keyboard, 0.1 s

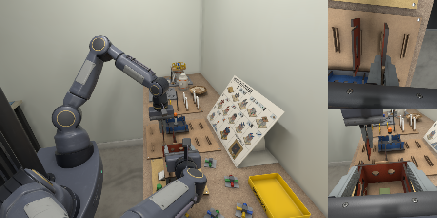R 24 476 542, -9 26 96, 100 0 10, 82. L -42 523 733, -1 100 0, -99 -1 -10, 4. Base. Camera 627, -3 49 87, 100 7 0

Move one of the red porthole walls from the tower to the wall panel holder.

L> f13 s1 x3
